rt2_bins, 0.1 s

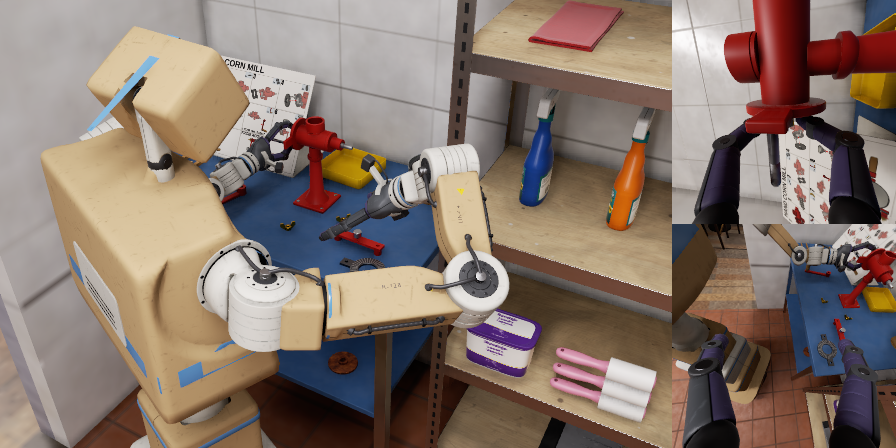R 355 -29 336, -18 76 -63, 96 28 7, 126, tips 0 -74 146, 0 74 147. L 578 539 202, 97 20 16, 14 7 -99, 23, tips 0 22 146, 0 -17 145. Base. Camera -307 -942 1104, 46 68 -57, 81 -58 -2

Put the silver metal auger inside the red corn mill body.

0 128 128 128 128 128 128 0 128 128 128 128 128 128 123 139 128 128 128 128 188 128 127 127 128 130 127 128 128 128
